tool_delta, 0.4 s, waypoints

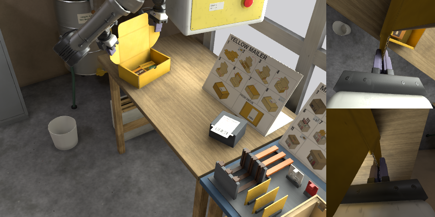R -26 877 1679, -11 99 -8, -58 0 82, 2. L -243 879 1454, 19 94 28, 83 0 -56, 2. Base. Camera 1059, 0 65 76, 100 -1 0

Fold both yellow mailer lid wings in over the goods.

R497477500494501526498 L503510501508501485498 B500500500
